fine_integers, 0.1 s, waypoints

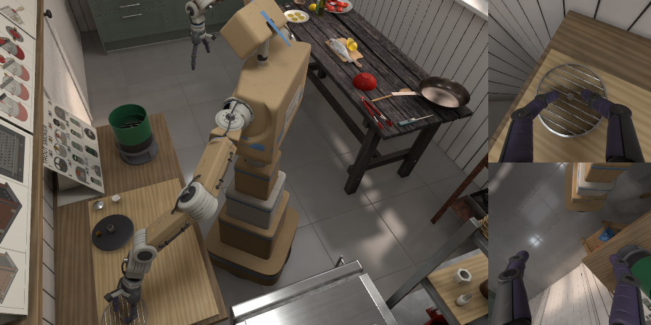R 370 -174 1237, 0 0 -100, 0 100 0, 126, tips 0 -74 146, 0 74 147. L 152 861 959, 17 50 -85, 94 -33 0, 35, tips 0 26 146, 0 -25 146. Base. Camera -332 1029 2148, 24 -60 -77, -92 -39 2
37042,-17386,123669,-7,-31393,65,12610,0,-7439,14612,0,7364,14674,15219,86129,95906,-22401,-15955,-6391,3483,0,2607,14636,0,-2536,14630,0,0,0

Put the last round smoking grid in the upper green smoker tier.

37054,-17369,123674,-8,-31414,-5,12610,0,-7436,14613,0,7360,14675,15360,85878,95964,-22405,-15958,-6393,3460,0,2607,14641,0,-2498,14693,-16,8,10
